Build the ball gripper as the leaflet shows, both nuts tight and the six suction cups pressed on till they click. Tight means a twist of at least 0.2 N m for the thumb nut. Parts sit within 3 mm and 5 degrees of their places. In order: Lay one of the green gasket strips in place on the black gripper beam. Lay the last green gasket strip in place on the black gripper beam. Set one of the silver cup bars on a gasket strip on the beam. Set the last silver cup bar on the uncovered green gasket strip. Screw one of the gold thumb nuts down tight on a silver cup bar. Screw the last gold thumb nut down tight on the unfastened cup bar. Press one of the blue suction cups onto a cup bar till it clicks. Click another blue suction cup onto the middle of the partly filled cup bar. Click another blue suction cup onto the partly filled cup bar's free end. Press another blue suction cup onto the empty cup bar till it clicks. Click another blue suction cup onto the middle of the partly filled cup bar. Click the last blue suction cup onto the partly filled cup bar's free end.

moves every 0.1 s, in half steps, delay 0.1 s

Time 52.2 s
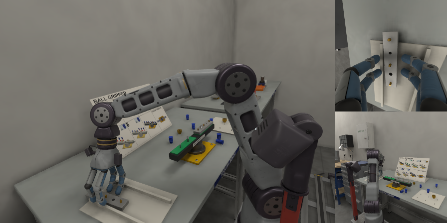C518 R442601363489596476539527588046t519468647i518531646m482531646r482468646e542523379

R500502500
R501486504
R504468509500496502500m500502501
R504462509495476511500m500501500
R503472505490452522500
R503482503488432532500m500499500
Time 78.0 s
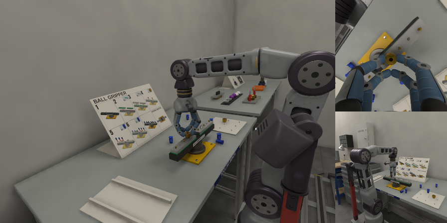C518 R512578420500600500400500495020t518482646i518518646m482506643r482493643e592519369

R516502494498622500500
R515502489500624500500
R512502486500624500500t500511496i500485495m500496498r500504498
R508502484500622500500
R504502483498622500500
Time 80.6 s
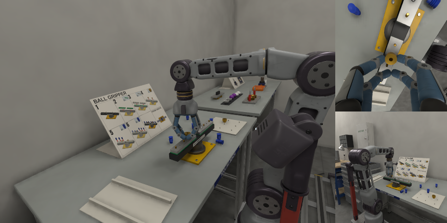C518 R511578411500600500597500476023t518481646i518520647m482507643r482492643e596520369

R514500502500402500500t500497500i500503500m500503500r500497500
R517498504500388500500t500497500i500504500m500504500r500496500
R516500508500380500500i500504500
R514500512500378500500i500501500m500507502r500493502
R511500513500378500500m500509503r500491503
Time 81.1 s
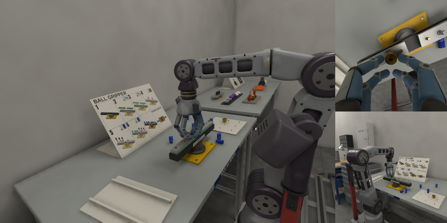C518 R515578412500600499582501557031t518477646i518524647m482511643r482489643e598520366

R510500517500380500500m500509503r500491503
R506500518502380500500i500499500m500507502r500494502
R501500519502380500500r500496501
R498500518500378500500m500503501
R494502517500378500500
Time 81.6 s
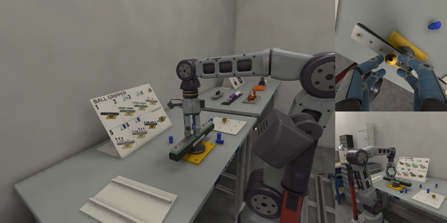C518 R517578416500600500490500600030t518477646i518523647m482521646r482478646e597520365

R490500516500378500500
R486498513500380500500
R483500510500380500500
R482502506500380502500
R481500501500378502500
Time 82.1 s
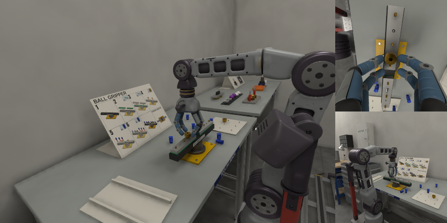C518 R514578419500600499408501539030t518477646i518523647m482523647r482477646e593519367

R482498498502378500500
R483500496502380500500
R484500492500380500500
R486500488500380500500
R489500485500378500500
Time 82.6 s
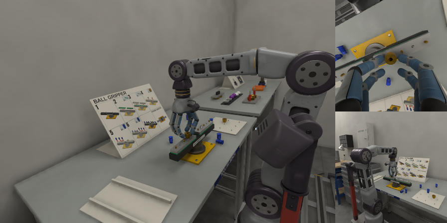C518 R510578419500600499421500438030t518477646i518523647m482523647r482477646e590519370

R494500482500378500500
R496500483500380500500
R501500482500380502500
R502500482500380502500
R508500484500380500500
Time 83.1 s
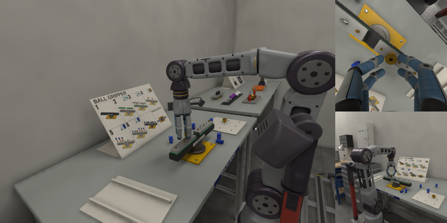C518 R508578415500600499516499401030t518477646i518523647m482523647r482477646e592519370

R510500486500388500500
R508500492500426500500
hold
R500500500500494500500
hold
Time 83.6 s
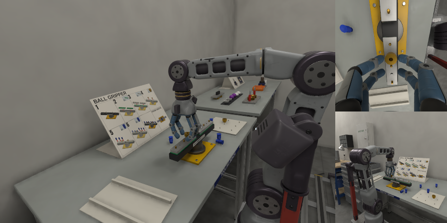C518 R510578412500600499579500439030t518477646i518523647m482523647r482477646e594519369

hold
R500500500500506500500t500501500i500498500m500498500r500501500
R500500502500514500500t500504500i500495500m500495500r500504500
R495500505500540500500i500495500m500495500
R492500508500570500500t500504500i500495500m500495500r500504500
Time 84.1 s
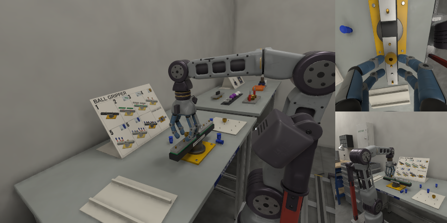C518 R510578412500600499577500436027t518478646i518521647m482521647r482478646e594519369

R491500512500598500500t501500500i500498499m500499499r500501500
R494500517500614500500t500510496i500484494m500485494r500514495
R498502518500620500500t500520491i500471486m500473486r500527487
R501500519500620500500t500524489i500466482m500470484r500530484
R504500517500620500500t500521491i500469484m500483491r500518491
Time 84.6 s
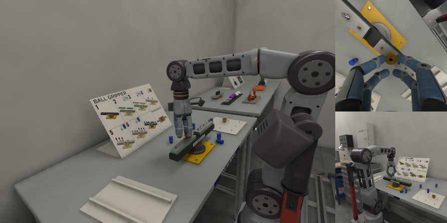C518 R508578415500600499504499400020t518482646i518518646m482505641r482493642e592519370

R508500517498622500500i500470485m500484492r500516492
R511500515498622500500t500519492i500472487m500487494r500514494
R514500512499620498500t500518493i500474489m500488495r500512495
R516500508500620498500t500516494i500476490m500490496r500511495
R517500504500622498500t500515494i500477491m500491496r500509496
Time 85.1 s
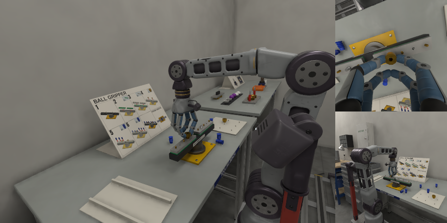C518 R510578419500600499414499448019t518482646i518518646m482505642r482494642e591519370

R518500501500622500500t500514495i500479492m500493497r500508497
R517500496500622500500t501513495i500481492m500494497r500506497
R517500492500620500500t501512496i500482494m500495498r500505498
R515500489500620500500t500511496i500484494m500497498r500504498
R512500486500622500500t500511496i500485494m500497499r500503498
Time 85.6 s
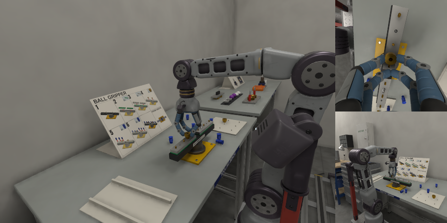C518 R515578419500600500414500550020t518482646i518518646m482505642r482493643e594519367

R508500484498622500500t500510497i500485495m500498499r500502499
R507500481498620500500i500486495
R503500480500620500500m500498499r500502499
R497502481500622500500i500486495m500499499
R492502482500622500500t500508497i500487495m500499500r500501500
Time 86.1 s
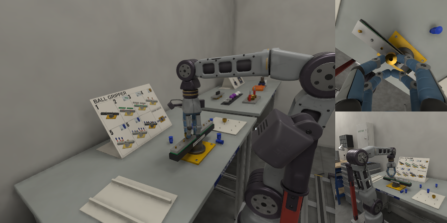C518 R517578415500600499502501600020t518482647i518518647m482506642r482492643e597520365

R490500483498622500500i500488496m500501500r500499500
R487500486498620500500t500507497
R484502490500620500500i500489496m500501500r500499500
R483502494500622500500i500488496
R480500497500622500500t501509497i500485495m500497499r500503499
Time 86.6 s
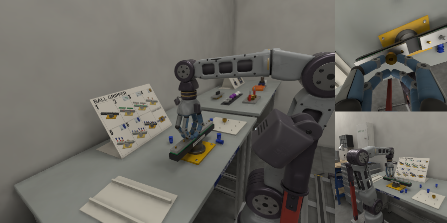C518 R515578411500600500589500546021t518482646i518519647m482507643r482491643e598520367

R482500499498614500500t501511496i500483494m500495498r500506498
R487500501498574500500i500482493m500494498
R496500501500530500500
Rt500510496i500484494m500497499r500503498
Rm500498499r500502499
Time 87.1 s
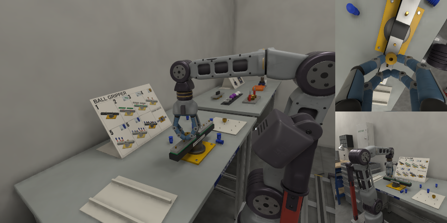C518 R511578411500600499596500472020t519482646i518518647m482505642r482493643e596520369

Rt500507497i500489496m500499499
R500500500500498500500t500502499i500496499m500499500r500501500
Rt500499500i500501500m500499500r500500501
R500500500500496500500m500501500r500499500
R502500500500488500500t500499500
R506500500500460500500i500501500m500501500r500499500
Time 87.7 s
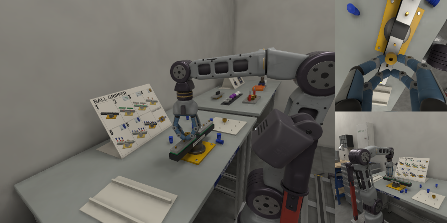C518 R511578411500600500596500474024t519481646i518520647m482506643r482492644e596520369

R513500499500428500500t500497500i500503500m500503500r500497500
R516500500500402500500t500496500i500504499m500509501r500491501
R517500504500388502500t500497500i500503500m500512503r500489502
R516500508500382502500t500499500i500501500m500512503r500490503
R514500512500380500500r500493502
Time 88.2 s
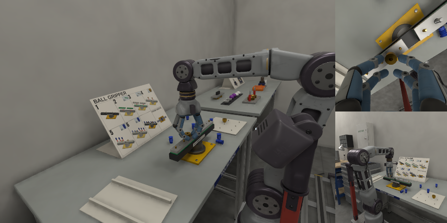C518 R514578411500600499593500538031t519477646i518524646m482514644r482484644e598520367

R511502513502378500500m500505501
R508502517502378500500
R506500518500378500500
R501500519500380500500
R498500518500380500500
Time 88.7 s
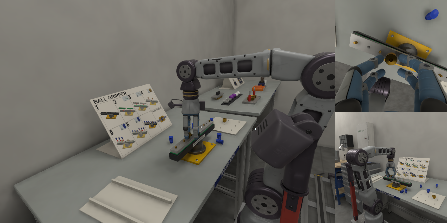C518 R517579415500600499512501599031t519477646i518524647m482522646r482478646e598520365

R494500517502378500500
R490500516502378500500
R486500513500378500500
R483500510500380500500
R482500506500380500500
